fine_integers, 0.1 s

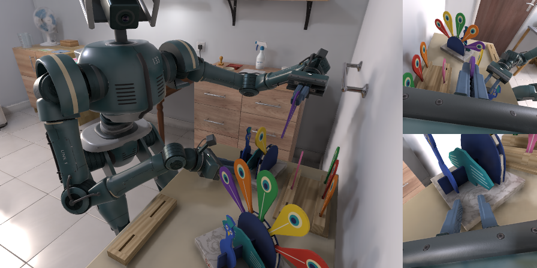R 417 119 34, 39 83 -40, 91 -43 0, 28. L 517 258 253, 15 -94 -31, -99 -17 2, 3. Base. Camera 797 -423 506, -61 63 -47, 71 70 1
41722,11871,3448,-18798,-11933,-12316,2782,51734,25831,25317,15813,-13162,11278,318,0,0,0

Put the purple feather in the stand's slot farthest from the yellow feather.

41750,11816,2573,-19025,-12026,-12073,2782,49434,29909,22921,14442,-12388,11937,18,-16,-16,1
